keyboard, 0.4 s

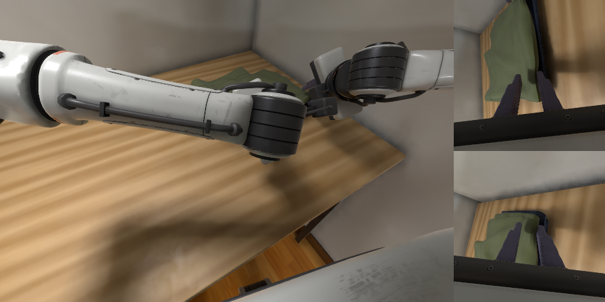R 228 308 460, 7 65 76, 40 68 -61, 32. L 65 309 352, 7 65 76, 40 68 -61, 32. Base. Head -16 50. Camera 1160, 0 77 64, 100 0 0

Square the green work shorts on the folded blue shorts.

R> d10 r5 s20 L> d10 r6 s19
